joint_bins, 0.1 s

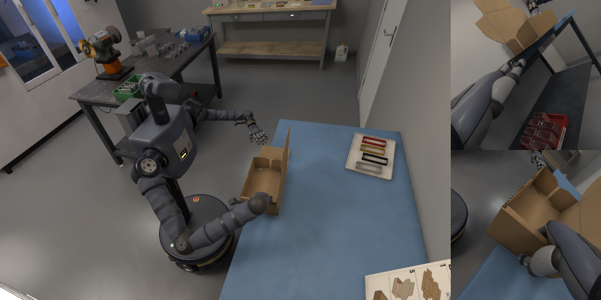R joints 53 33 -41 90 88 -91 -53, 521 -131 845, 0 1 -100, -11 99 1, 3, tips 17 44 122, 21 62 125, 4 61 124, -13 60 121, -28 60 110. L joints -28 45 27 95 123 -69 -88, 373 393 741, 32 -46 -82, -48 67 -57, 30, tips 55 -104 74, 27 -144 96, 4 -154 102, -17 -145 97, -40 -123 85. Torso joints 591. Base. Camera 691 -714 1783, -33 66 -67, 93 34 -12

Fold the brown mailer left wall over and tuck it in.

128 128 128 128 128 128 128 0 128 128 128 128 128 128 128 128 128 128 128 128 128 128 128 130 127 124 131 125 132 130 79 128 128 128 128 128 128 128 128 128 128 128 128 128 128 128 128 128 128 128
